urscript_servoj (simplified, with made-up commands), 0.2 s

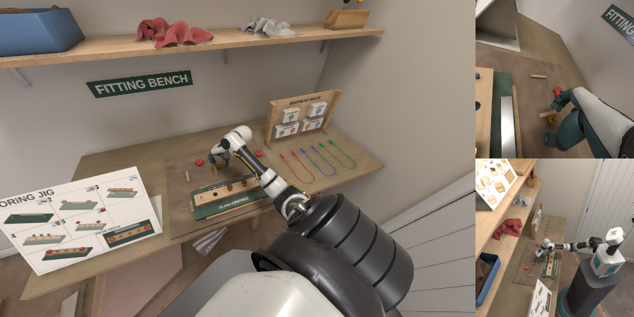R joints 15 31 98 45 -78 -20, 502 -351 105, 0 0 -100, 90 43 0, 51, tips 15 14 124, 24 80 126, 7 79 125, -10 41 65, -22 40 58. Torso joints 446. Base. Head -42 46. Camera 51 -59 699, 51 -46 -73, -68 -74 0
servoj([0.2694, 0.5458, 1.7118, 0.7927, -1.3539, -0.3474])
rq_move(121)
set_thumb([0.015, 0.014, 0.124])
set_index([0.024, 0.080, 0.126])
set_middle([0.007, 0.079, 0.125])
set_ring([-0.010, 0.041, 0.065])
set_little([-0.022, 0.040, 0.058])
set_torso([0.446])
set_base([0.000, 0.000, 0.0000])
set_head([-0.7412, 0.8074])

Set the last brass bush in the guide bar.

servoj([0.4011, 0.4873, 1.4933, 0.7822, -1.3330, -0.5097])
rq_move(120)
set_middle([0.007, 0.080, 0.125])
set_ring([-0.010, 0.041, 0.066])
set_little([-0.021, 0.040, 0.059])
set_base([0.000, 0.000, 0.0002])
